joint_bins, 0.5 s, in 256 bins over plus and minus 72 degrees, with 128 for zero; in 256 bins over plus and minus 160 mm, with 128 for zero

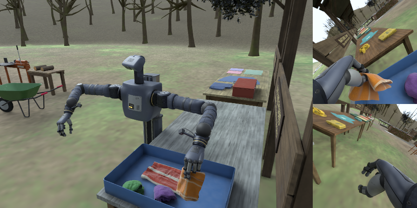R joints 92 79 -95 121 66 -49 56, 516 -284 962, 8 26 -96, 100 1 9, 34, tips 15 22 124, 24 71 125, 6 71 125, -10 40 66, -22 39 60. L joints 89 87 -86 78 98 -38 -10, 567 618 1009, 31 1 -95, -95 -5 -31, 0, tips 12 -40 125, 24 -49 125, 6 -53 125, -10 -42 56, -22 -42 51. Torso joints 649. Base. Camera 1266 896 1616, -80 -49 -34, -52 86 -2

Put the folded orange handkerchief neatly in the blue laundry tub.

128 128 128 128 128 128 128 92 128 128 128 128 128 128 128 128 128 128 128 128 128 128 128 126 126 128 120 136 128 118 0 128 128 128 128 128 128 128 128 128 128 128 128 128 128 128 128 128 128 128
